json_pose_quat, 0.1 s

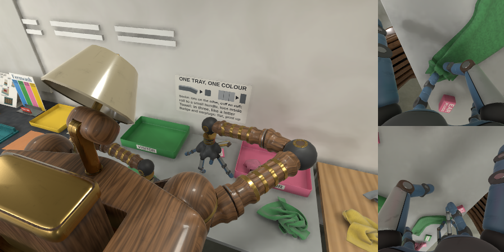R 588 -164 998, 0 0 -100, -97 26 0, 52, tips 0 -36 179, 144 0 160, 0 36 179, -144 0 159. L 385 96 821, 2 1 -100, 83 55 2, 21, tips 0 20 179, 145 0 159, 0 -20 179, -146 0 157. Base. Camera -244 -368 1908, 75 28 -60, 35 -94 -1
{"right": {"position": [0.588, -0.164, 0.998], "rotation": [0.001, -0.608, 0.794, -0.001], "gripper": 0.052, "thumb": [0.000, -0.036, 0.179], "index": [0.144, 0.000, 0.160], "middle": [0.000, 0.036, 0.179], "ring": [-0.144, 0.000, 0.159]}, "left": {"position": [0.385, 0.096, 0.821], "rotation": [0.005, 0.472, 0.881, 0.010], "gripper": 0.021, "thumb": [0.000, 0.020, 0.179], "index": [0.145, 0.000, 0.159], "middle": [0.000, -0.020, 0.179], "ring": [-0.146, 0.000, 0.157]}, "base": [0.000, 0.000, 0.000]}

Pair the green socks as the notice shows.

{"right": {"gripper": 0.053, "index": [0.147, 0.000, 0.156], "middle": [0.000, 0.037, 0.179], "ring": [-0.147, 0.000, 0.157]}, "left": {"position": [0.387, 0.098, 0.820], "rotation": [0.005, 0.472, 0.882, 0.011], "gripper": 0.013, "thumb": [0.000, 0.015, 0.179], "index": [0.145, 0.000, 0.158], "middle": [0.000, -0.016, 0.179], "ring": [-0.146, 0.000, 0.158]}}
